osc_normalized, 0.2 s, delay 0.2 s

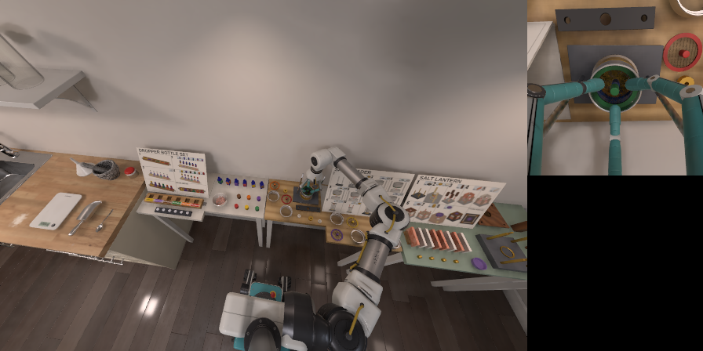R 646 -174 953, 0 0 -100, 49 87 0, 33, tips 0 -23 199, 19 11 199, -21 12 199. Base. Camera 74 4 1884, 56 9 -82, 16 -99 0

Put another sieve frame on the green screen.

[-0.243, 0.090, -0.007, -0.005, -0.005, 0.014, 0.04, 0.000, -0.061, -0.002, 0.053, 0.030, -0.003, -0.048, 0.027, -0.003, 0.000, 0.000, 0.000]
